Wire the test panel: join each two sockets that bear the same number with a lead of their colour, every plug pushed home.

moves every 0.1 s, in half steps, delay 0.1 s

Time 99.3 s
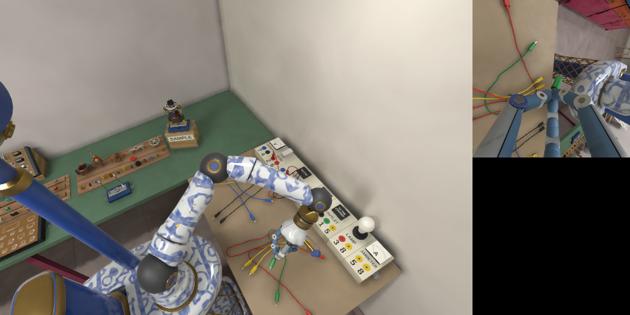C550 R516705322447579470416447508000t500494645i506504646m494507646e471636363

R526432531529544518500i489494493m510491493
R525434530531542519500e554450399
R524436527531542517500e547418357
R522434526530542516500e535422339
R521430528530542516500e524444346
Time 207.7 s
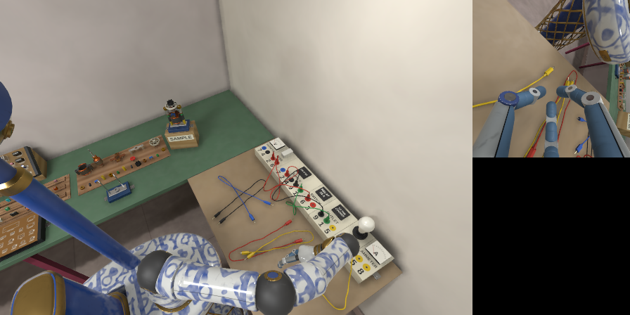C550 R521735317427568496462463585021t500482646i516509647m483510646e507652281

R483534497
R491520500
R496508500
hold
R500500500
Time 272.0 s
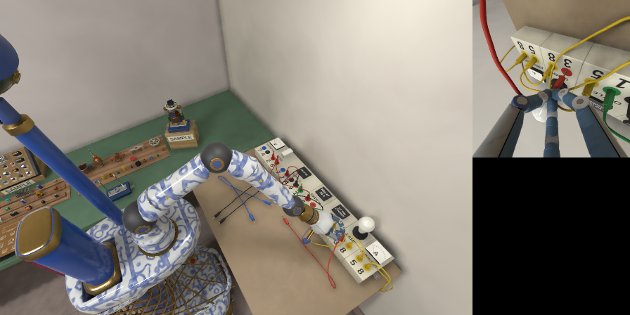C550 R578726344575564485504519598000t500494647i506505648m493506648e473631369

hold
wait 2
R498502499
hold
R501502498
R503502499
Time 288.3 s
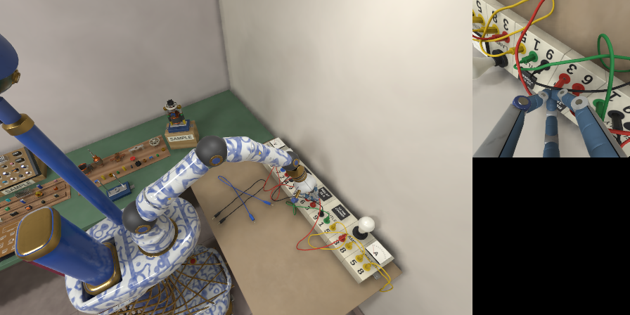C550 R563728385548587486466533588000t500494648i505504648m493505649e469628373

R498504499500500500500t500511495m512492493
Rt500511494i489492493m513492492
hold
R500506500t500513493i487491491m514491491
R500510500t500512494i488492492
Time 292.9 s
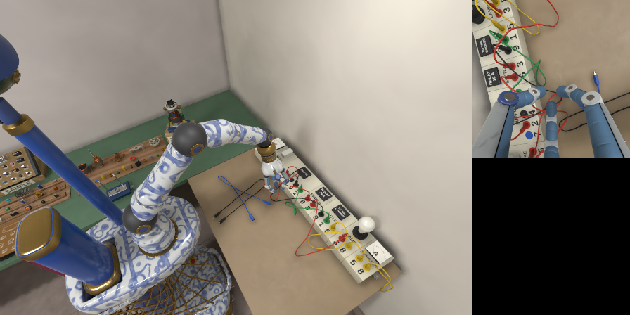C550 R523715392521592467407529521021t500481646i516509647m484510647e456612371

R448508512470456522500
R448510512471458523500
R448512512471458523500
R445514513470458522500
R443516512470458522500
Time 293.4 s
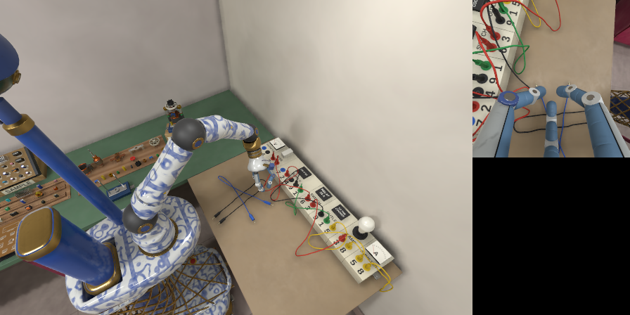C550 R508718395520584450403508475021t500481646i516509647m484510647e454614378

R444518510470458522500
R445524508470458520500
R442532509472458521500
R443542505472460521500
R448552499473462519500
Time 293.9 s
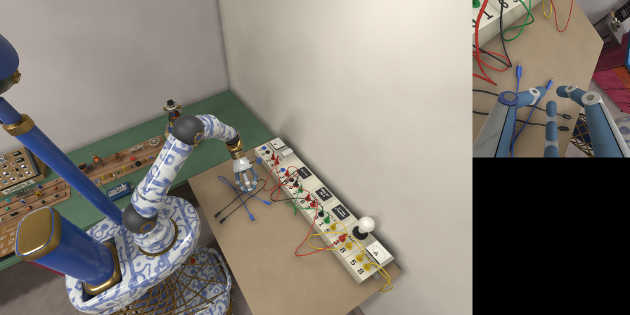C550 R492724398527573437423477441021t500481646i516509647m484510647e451618387

R463560493481474514500
R477562487489486508500
R490554485495494504500
R500538488
R502520492
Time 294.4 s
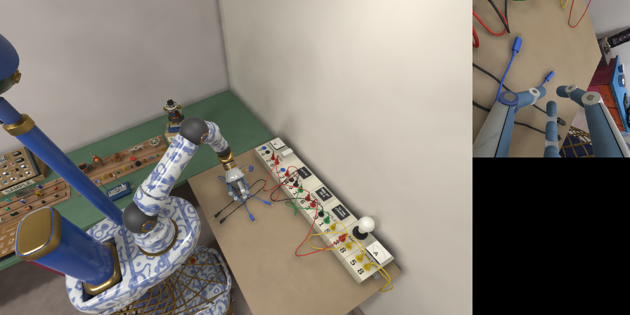C550 R485740395532567433437462432021t500481646i516509647m484510647e453628396

R502508497
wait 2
R500500500
hold
R501502498
R506512485501498498500
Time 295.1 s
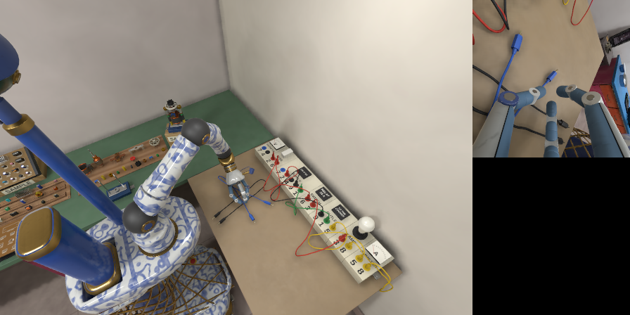C550 R485742394532567433437462432021t500481646i516509647m484510647e454629397

R511524472501494498500
R511534467500492500500
R509540471500494500500
R509536480501496498500
R507530488
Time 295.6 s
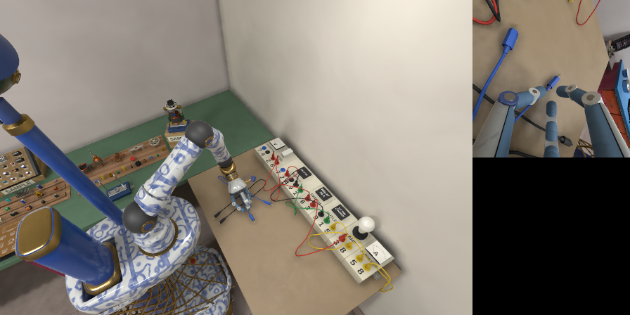C550 R488750387536567435440463429021t500481646i516509647m484510647e456633397

R503522495
R499514497t500502500i498499500m503498499
R499508497t500503501i496498500m505497500
R499508497t500502501i496498500m504496500
Rt500502501i496498500m503497500
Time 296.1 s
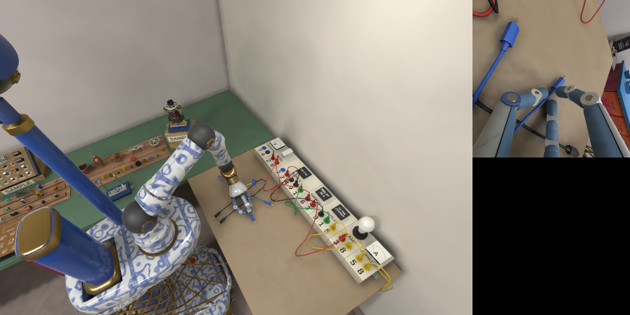C550 R489754386537567435440464429013t500487645i514508647m488508647e457636398

R498508499t500502501i496497500m504496500
Rt500502502i495497500
Rt500501502i495497500m503496500
R499504497t500502502i495497500m504496500
Rt500503501i495497500m504495500
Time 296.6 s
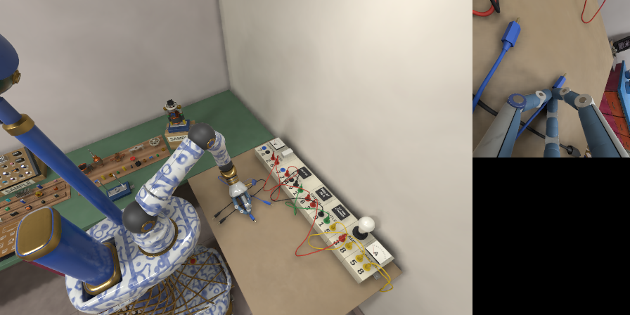C550 R489754387537567435440464429002t500492646i508504647m493506647e457637399

Rt500504500i494497499m505495499
Rt500499500i493496498m502497498
Rt500504498i492496496m507493496
R501500494t500508497i488493493m511491493
R502490492t500507497i490494494
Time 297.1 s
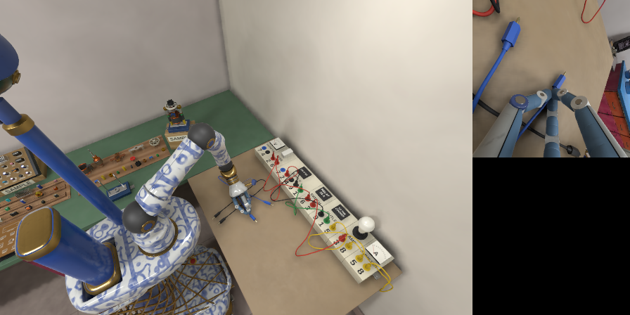C550 R489754386537567435440464429000t500493647i505503648m493506648e457637399

R505474491
R505460491t500507496i491494494
R503458490t500505498i494496496m508493495
R502462492
R503472495
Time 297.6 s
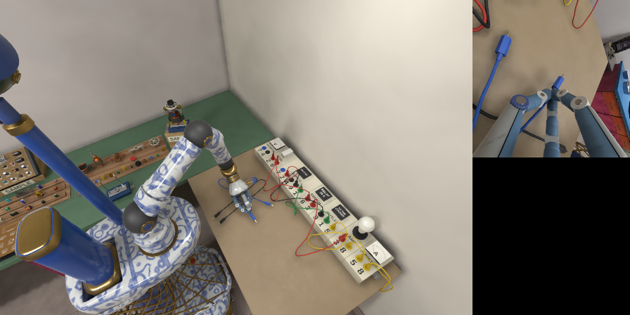C550 R490746384537567435440464428000t500493647i504503648m493506649e456630395

R502484497
R501494498
hold
hold
hold
R502476501504504500500
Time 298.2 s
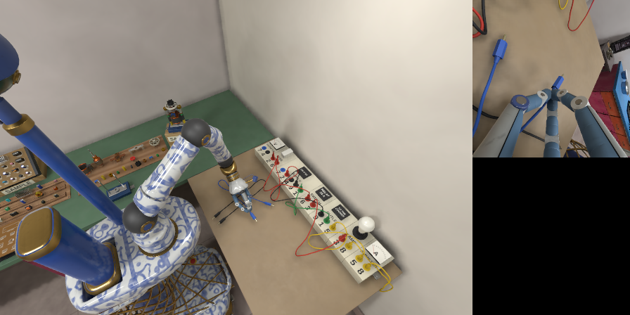C550 R490743383536567435440463429000t500493647i504503648m493506649e455627393

R503450504512508500500
R507432508523516496500
R511424517531522494500
R517426528535526494500
R523432533538528494500
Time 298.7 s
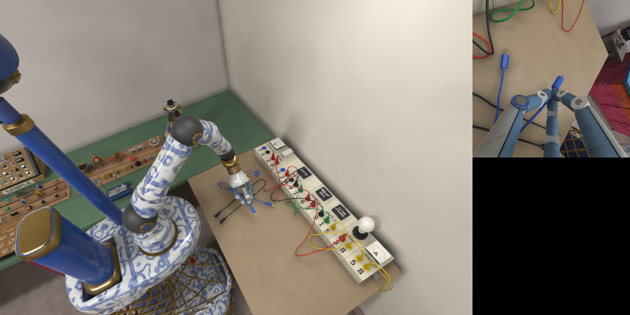C550 R491729386531576443432476431000t500493647i504503648m493506649e451614383

R526438540542530494500
R527446542542530494500
R530454544542530494500
R533460548542530494500
R533466548542528494500
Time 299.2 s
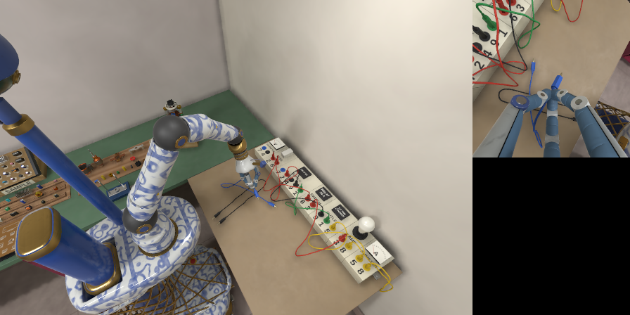C550 R498714398524592469414505450000t500493647i504503648m493506649e445603369

R533470548542528494500
R536472547542530494500t500506497
R539476549543530492500i492495495m509492494
R543480551543530492500t500507497i491494495m510492494
R544484552542530494500t500508496i490494494m511491493
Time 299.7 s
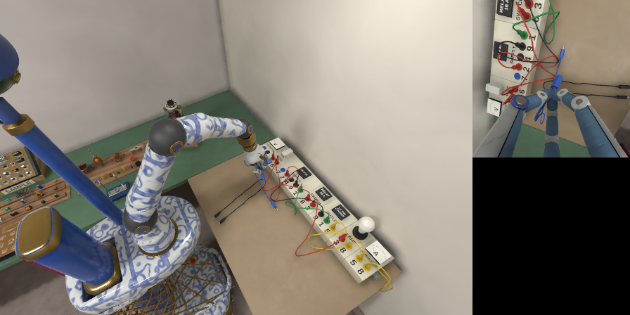C550 R510705414527596503405527486000t500493648i505503648m493506649e446601363

R547488551542528494500m512491492
R552492551542528491500t500509495i489493493
R559498551541528493500
R566508550538526494500
R565536543531522494500
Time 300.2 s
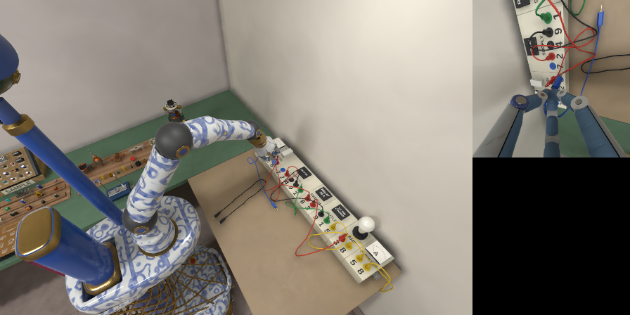C550 R523702428536589528407531521000t500493647i504503647m494506648e450604363

R555562533521514496500
R531576517511506497500
R510576506
R499562502501500498500
R498544499t500508496i491494494m511492493
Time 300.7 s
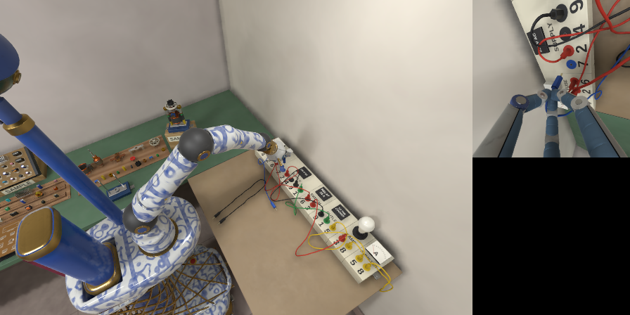C550 R535717436542582538411528537000t500493647i504503647m494506648e461615369

R497524498t500506497i494496496m508493495
R498510499t500505498
R500504500
Ri493496496
hold
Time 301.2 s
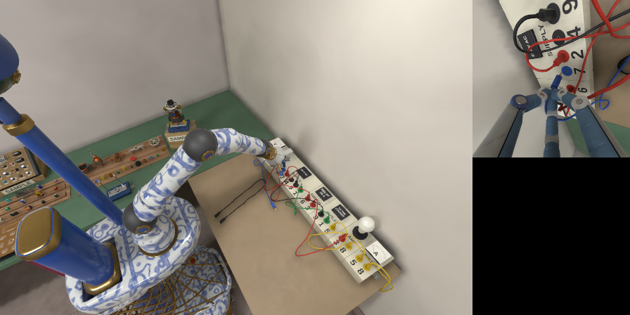C550 R535724436543582538412529537000t500492648i505503648m493506649e463618371

hold
R499504493507500513500
R501508487512500523500
R506504485511500517500
R501502494507500508500t500507497i492495496
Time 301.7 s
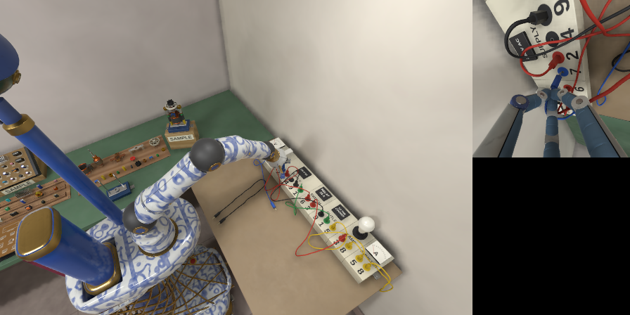C550 R535725434535584543409518538000t500492648i505503648m493506649e468621364

Rt500506497i493496496
R501500498
hold
hold
hold
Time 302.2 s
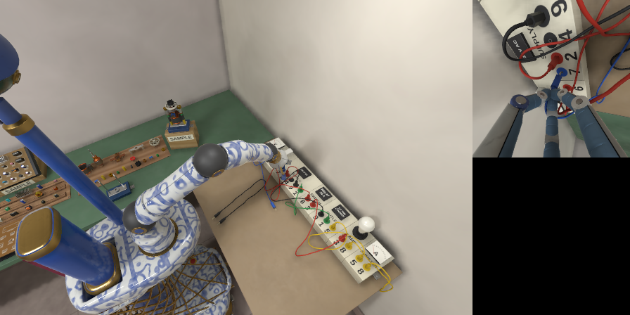C550 R535725433533583544409515539000t500492648i505503648m493506649e470623360

R499504502
R499506506
R501506507
R501506507
R502504505
R501504503
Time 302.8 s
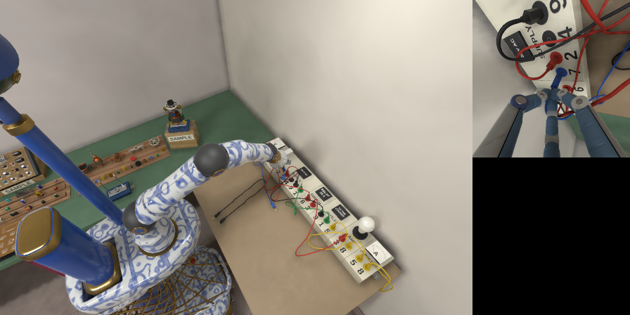C550 R535727435533584544409515539000t500492648i505503648m493506649e470624361

R500508500
R499512497499500502500
hold
hold
Rt500507497i492495496m509493495
